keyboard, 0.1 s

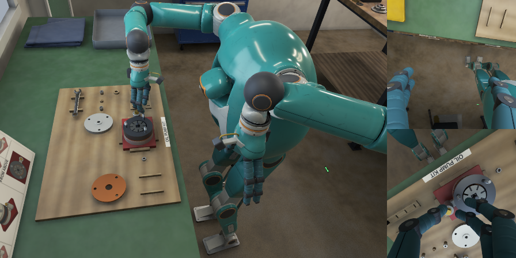R -130 697 834, 3 100 -6, -29 -5 -96, 21, tips 0 -16 146, 12 31 147, -12 13 147. L 149 557 439, -1 100 -1, -28 0 96, 126, tips 0 75 145, 12 -74 147, -12 -74 147. Base. Camera 822, 5 69 72, 100 -7 0

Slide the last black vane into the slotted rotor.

R> a1 f5 w24 q8
